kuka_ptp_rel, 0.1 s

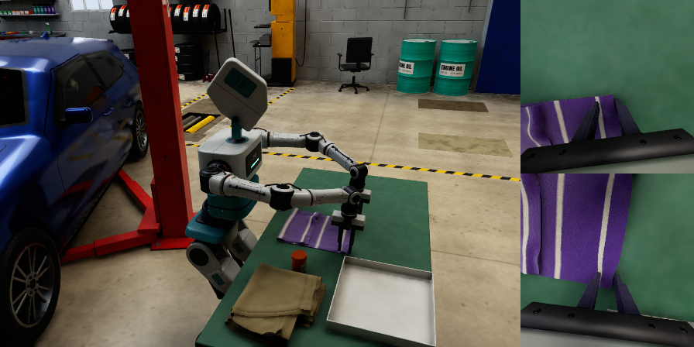R joints 89 14 -102 57 -82 81 -46, 577 -110 15, -4 0 -100, 100 -3 -4, 32. L joints 90 14 -103 56 99 -81 -51, 582 121 15, -4 0 -100, 100 -3 -4, 38. Torso joints 287. Base. Camera 707 -1528 1022, -30 86 -42, 95 32 -3

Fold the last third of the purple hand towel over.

R: PTP_REL {A1 0.09, A2 0.36, A3 -0.01, A4 0.81, A5 -0.04, A6 -0.06, A7 0.44}
R: GRIP(26.3)
L: PTP_REL {A1 0.10, A2 0.39, A3 -0.01, A4 0.83, A5 -0.08, A6 0.06, A7 0.42}
L: GRIP(28.0)
